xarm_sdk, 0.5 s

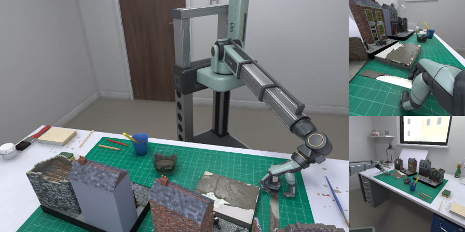R 788 -392 740, 34 -41 -85, -77 -64 0, 21, tips 17 22 106, 17 73 107, 6 43 74, -10 40 66. Camera 1128 -962 1413, -77 41 -50, 50 87 -5
arm.set_servo_cartesian([787.8, -392.5, 739.8, -179.8, -32.1, -50.4])
arm.set_gripper_position(184)
arm.move_thumb(17.0, 22.3, 105.9)
arm.move_index(16.7, 72.8, 107.0)
arm.move_middle(6.2, 43.3, 74.3)
arm.move_ring(-9.8, 40.1, 65.8)

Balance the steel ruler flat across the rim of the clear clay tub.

arm.set_servo_cartesian([808.7, -411.5, 736.5, -179.8, -32.3, -51.1])
arm.set_gripper_position(201)
arm.move_thumb(16.1, 20.2, 106.9)
arm.move_index(16.3, 72.8, 107.8)
arm.move_middle(6.2, 43.3, 74.4)
arm.move_ring(-9.8, 40.1, 66.8)
